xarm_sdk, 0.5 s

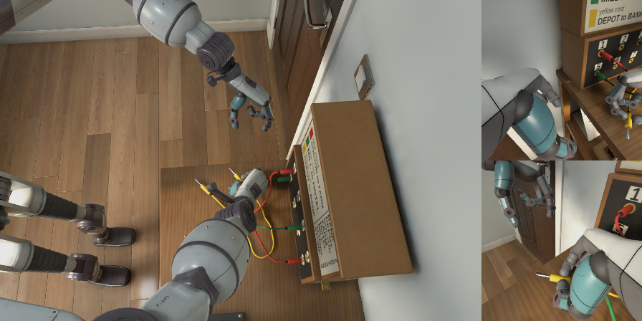R 660 150 11, -30 37 -88, 79 62 0, 0, tips 24 42 133, 27 68 135, 9 54 83. L 685 311 73, -3 -46 -89, -100 7 0, 47, tips 22 -12 153, 21 -104 154, 9 -54 93. Base. Camera 649 -205 1078, 1 37 -93, 100 3 2
right.set_servo_cartesian([660.4, 149.9, 10.6, -179.8, -28.4, 127.9])
right.set_gripper_position(0)
right.move_thumb(24.3, 41.7, 132.9)
right.move_index(27.4, 68.4, 135.0)
right.move_middle(8.9, 54.0, 82.9)
left.set_servo_cartesian([684.6, 311.4, 73.3, 179.8, -27.4, -93.9])
left.set_gripper_position(334)
left.move_thumb(21.6, -11.7, 152.6)
left.move_index(21.2, -103.8, 153.7)
left.move_middle(8.6, -53.9, 92.8)
base.move(0.0, 0.0, 0.0)

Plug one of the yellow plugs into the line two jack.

right.set_servo_cartesian([659.4, 137.8, 42.3, -178.5, -27.7, 107.4])
right.move_thumb(25.6, 53.3, 127.5)
right.move_index(29.8, 56.9, 128.7)
right.move_middle(8.9, 56.0, 78.7)
left.set_servo_cartesian([684.0, 310.4, 72.9, 179.7, -27.4, -93.8])
left.set_gripper_position(333)
left.move_thumb(21.7, -11.7, 152.6)
left.move_index(21.2, -103.7, 153.7)
left.move_middle(8.6, -54.5, 92.2)
base.move(-0.2, 0.0, 0.0)
